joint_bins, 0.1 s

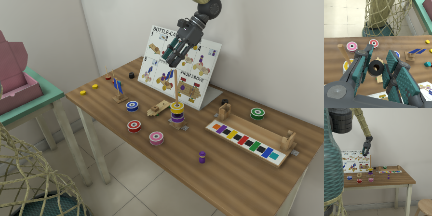R joints 119 13 -26 88 20 -80 -8, 610 -473 271, -58 41 -71, 57 82 1, 29. Torso joints 802. Camera -153 -947 721, 65 46 -61, 53 -85 -7

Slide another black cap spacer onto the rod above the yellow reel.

131 131 125 128 123 127 124 44 128
